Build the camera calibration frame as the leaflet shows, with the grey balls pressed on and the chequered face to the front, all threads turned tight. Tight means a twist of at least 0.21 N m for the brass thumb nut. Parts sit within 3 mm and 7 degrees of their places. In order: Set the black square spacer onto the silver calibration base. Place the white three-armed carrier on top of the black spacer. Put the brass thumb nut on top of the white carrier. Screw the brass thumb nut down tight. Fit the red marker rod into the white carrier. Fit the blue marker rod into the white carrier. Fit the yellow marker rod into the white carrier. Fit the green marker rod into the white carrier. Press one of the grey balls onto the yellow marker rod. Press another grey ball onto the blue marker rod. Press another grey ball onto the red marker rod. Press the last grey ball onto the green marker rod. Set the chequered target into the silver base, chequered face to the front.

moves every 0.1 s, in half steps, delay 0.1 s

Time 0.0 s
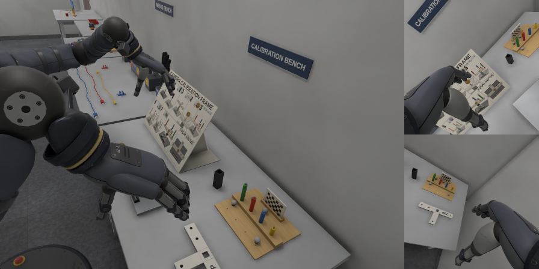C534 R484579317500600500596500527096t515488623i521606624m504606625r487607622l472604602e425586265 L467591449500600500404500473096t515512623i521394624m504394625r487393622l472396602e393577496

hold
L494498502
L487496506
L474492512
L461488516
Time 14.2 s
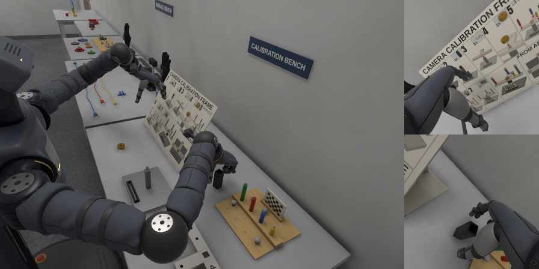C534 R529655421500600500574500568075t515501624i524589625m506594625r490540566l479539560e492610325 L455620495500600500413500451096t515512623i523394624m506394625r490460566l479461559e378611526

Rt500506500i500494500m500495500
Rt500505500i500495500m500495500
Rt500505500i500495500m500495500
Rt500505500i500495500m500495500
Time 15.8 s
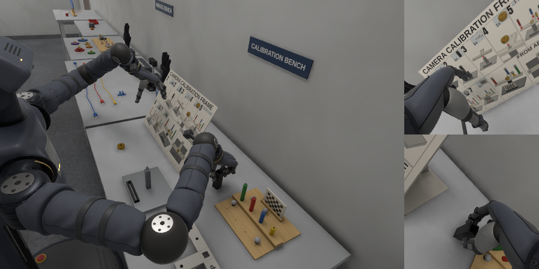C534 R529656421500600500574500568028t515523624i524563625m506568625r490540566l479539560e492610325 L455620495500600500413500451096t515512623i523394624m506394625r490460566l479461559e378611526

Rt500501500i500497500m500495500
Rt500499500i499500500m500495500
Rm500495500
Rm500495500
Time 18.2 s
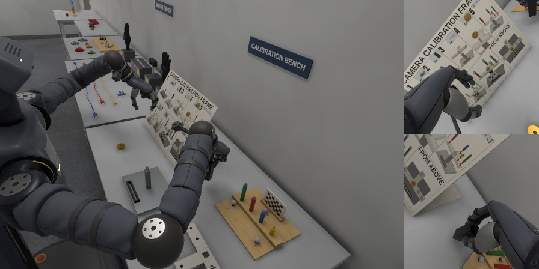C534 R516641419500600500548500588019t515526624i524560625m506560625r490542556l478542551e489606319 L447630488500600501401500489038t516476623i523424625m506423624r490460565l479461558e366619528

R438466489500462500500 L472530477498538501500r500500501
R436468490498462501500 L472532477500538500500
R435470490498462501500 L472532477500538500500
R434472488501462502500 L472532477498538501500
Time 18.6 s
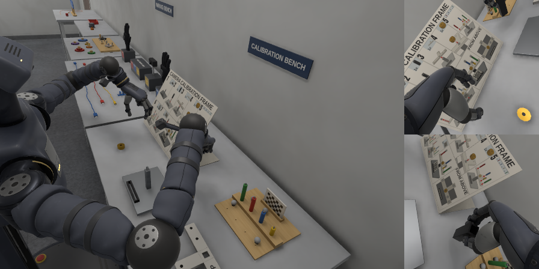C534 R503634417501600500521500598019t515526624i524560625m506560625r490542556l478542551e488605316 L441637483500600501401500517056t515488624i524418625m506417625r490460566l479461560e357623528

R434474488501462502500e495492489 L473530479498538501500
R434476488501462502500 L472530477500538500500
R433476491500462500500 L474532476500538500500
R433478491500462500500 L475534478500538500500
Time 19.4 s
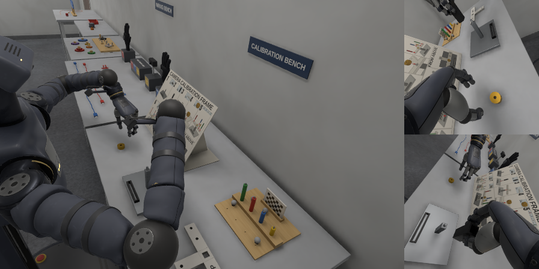C534 R474625412500600500466500594019t515526624i524560625m506560625r490542556l478542551e488604316 L430651474500600500426500568056t515488624i524418625m506417625r490460566l479461560e348628527

R456498492498476501500 L480532483500534500500
R467502495499482502500 L483530486500530500500
R480506497501488502500 L489526491500524500500
R489508499500492500500 L494520493500518500500
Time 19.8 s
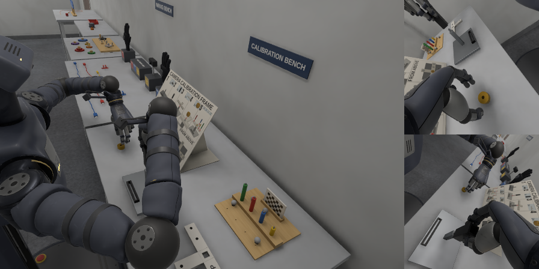C534 R467625411500600500453500588019t515526624i524560625m506560625r490542556l478542551e488603317 L426657471500600500443500582056t515488624i524418625m506417625r490460566l479461560e347630527

R496506499500496500500 L497514497500512500500
L498510499500508500500
hold
hold
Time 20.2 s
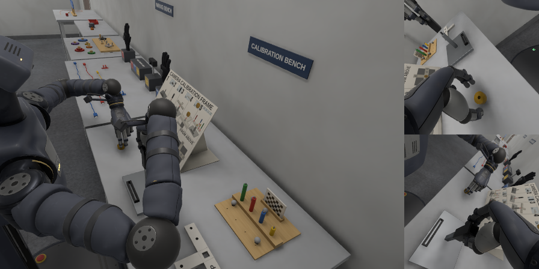C534 R466626411500600500451500587019t515526624i524560625m506560625r490542556l478542551e488604317 L426660470500600500449500586056t515488624i524418625m506417625r490460566l479461560e348631526

hold
R499500504502504499500
R498500507504508499500
R497502505
R499506502
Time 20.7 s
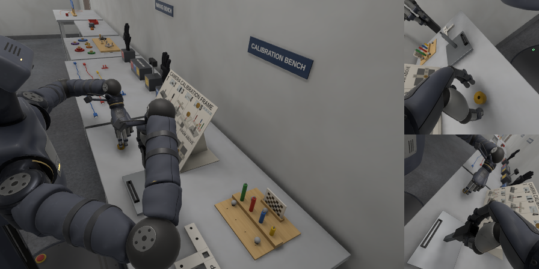C534 R466626412500600501454499589019t515526624i524560625m506560625r490542556l478542551e488604317 L426660470500600500449500586056t515488624i524418625m506417625r490460566l479461560e348631526

R500510500
R500516500
R500520500
R499526498
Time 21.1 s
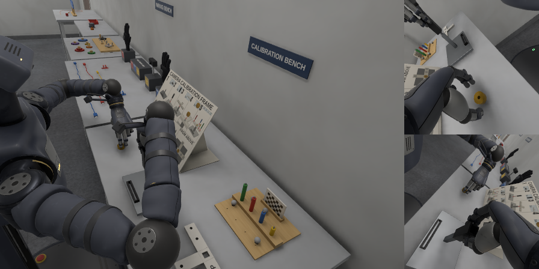C534 R466629412500600502454499589019t515526624i524560625m506560625r490542556l478542551e488605317 L426660470500600500449500586056t515488624i524418625m506417625r490460566l479461560e348631526

R499534498
R500546500
R500558500e497518490
R500566500
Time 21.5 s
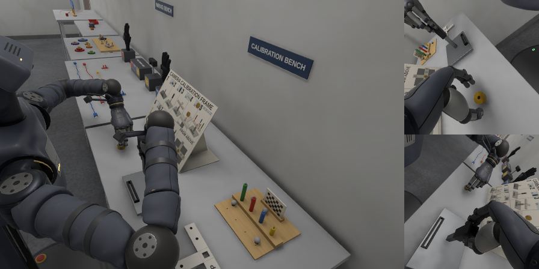C534 R466637412500600502454499589019t515526624i524560625m506560625r490542556l478542551e488609315 L426659470500600500449500586056t515488624i524418625m506417625r490460566l479461560e348631526

R500564500
R500556500
R500540500
R500526500
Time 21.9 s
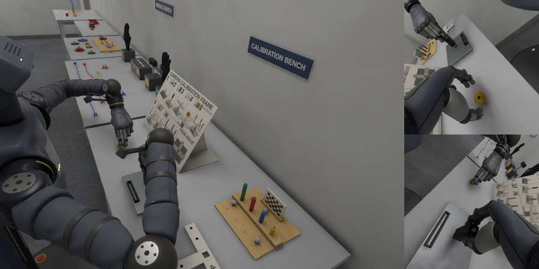C534 R466650412500600501454499589019t515526624i524560625m506560625r490542556l478542551e487614313 L426659470500600500449500586056t515488624i524418625m506417625r490460566l479461560e348631526

R500512500
hold
hold
R500502500t501513497i499493498m500494497
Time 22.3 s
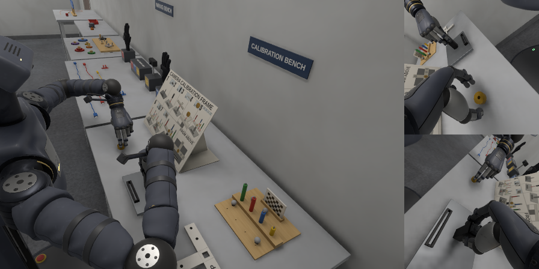C534 R466652412500600502454499589020t515525624i524560625m506561625r490542556l478542551e487614313 L426660470500600500449500586056t515488624i524418625m506417625r490460566l479461560e348631526

R500504500t501500500i500499500m500499500
Rt500499500i500502500m500501500
R499502498t500498500i500503500m500503500
Rt500497500i500504500m500504500
R500498500t500493500i500510500m500511500r500499502l500499501
R500496500t500487500i500517500m500517500r500499506l501497503
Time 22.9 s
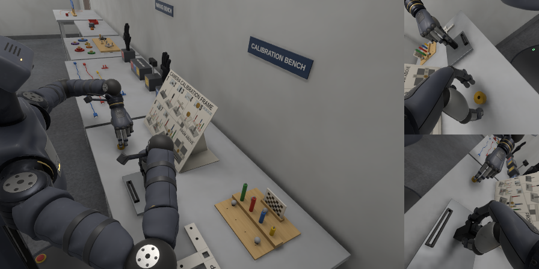C534 R466653412500600501454499589028t515522624i524564625m506565625r490542556l478542551e487615313 L426660470500600500449500586056t515488624i524418625m506417625r490460566l479461560e348631526

R500492500t500488500i500518500m500517500r500499505l501498505
R500480500t500493500
R500464500r500500502l500500502
R504450499r500500502l500500502
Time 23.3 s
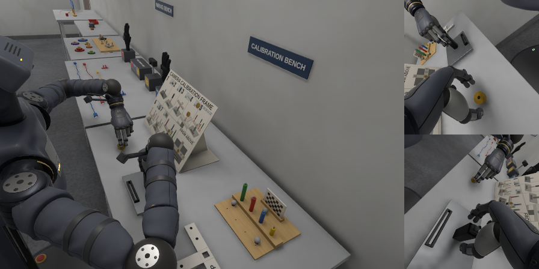C534 R466650412500600502454499589059t515509624i524583625m506583625r490541561l479539556e487613313 L426660470500600500449500586056t515488624i524418625m506417625r490460566l479461560e348631526

R512440497r500500502e499472504
R540444486r500500502l500500502 Le500496500
R567454474r500500502
R584474460r500500502l500500502
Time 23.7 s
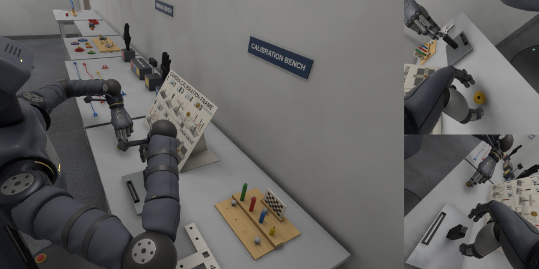C534 R472638410501600502454499589060t515509624i524584625m506583625r490541564l478539558e486609312 L426659470500600500449500586056t515488624i524418625m506417625r490460566l479461560e348631526

R588494451498498501500
R585506443
R577512437
R571518429
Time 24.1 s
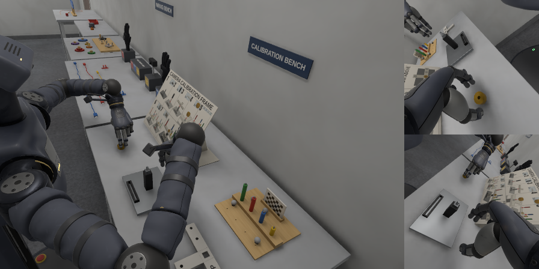C534 R490637399500600501454499589060t515509624i524584625m506583625r490541566l478539559e483612305 L426660470500600500449500586056t515488624i524418625m506417625r490460566l479461560e347631526

R563524425
R555530419
R548532417
R539532413
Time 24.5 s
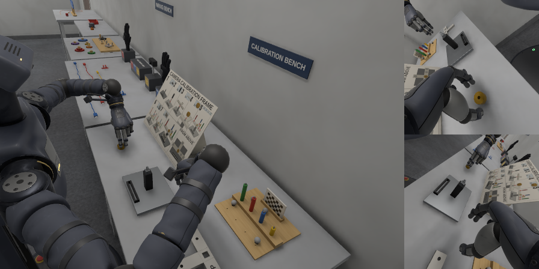C534 R503642382500600501454499589060t515509624i524584625m506583625r490541566l478539559e477615296 L426660470500600500449500586056t515488624i524418625m506417625r490460566l479461560e347631526

R532534411498498501500
R523538410
R517540411
R509536418
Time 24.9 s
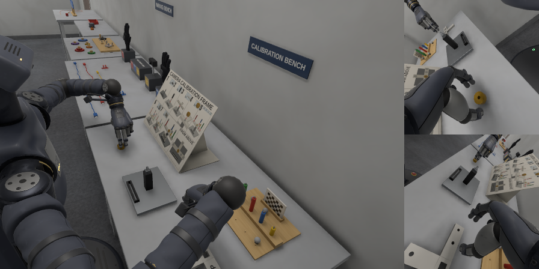C534 R509650363500600501453499588060t515509624i524584625m506583625r490541566l478539559e468616288 L426660470500600500449500586056t515488624i524418625m506417625r490460566l479461560e347631526

R502534429
R498530444
R498526459
R497520476
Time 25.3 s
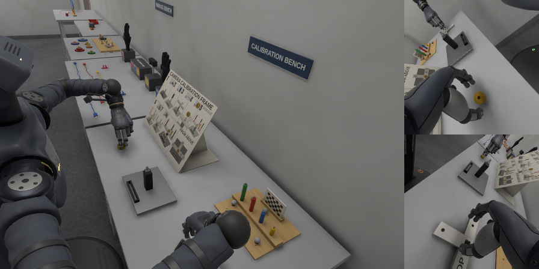C534 R509657349500600501453499588060t515509624i524584625m506583625r490541566l478539559e462616282 L426659470500600500449500586056t515488624i524418625m506417625r490460566l479461560e347631526

R498514486
R498508494
hold
hold
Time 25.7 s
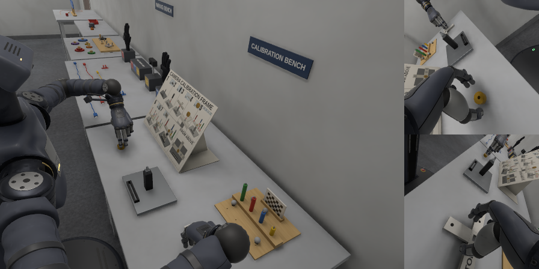C534 R509660346500600501453499588060t515509624i524584625m506583625r490541566l478539559e461615281 L426660470500600500449500586056t515488624i524418625m506417625r490460566l479461560e347631526

hold
R501510502t500506500i500495500m500495500
R501520502
R500526500t500505500i500495500m500495500
R500526500t500504500i500495500m500495500
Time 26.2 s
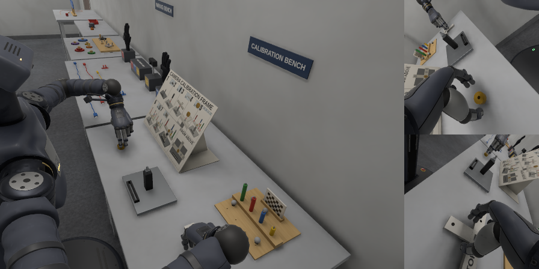C534 R509663346500600500453500588050t515514624i524579625m506579625r490541566l478539559e461616281 L426660470500600500449500586056t515488624i524418625m506417625r490460566l479461560e347631526

R500522500t500504500i500495500m500495500
R500514500t500504500i500495500m500495500
R500506500t500504500i500495500m500495500
R500502500t500504500i500495500m500495500
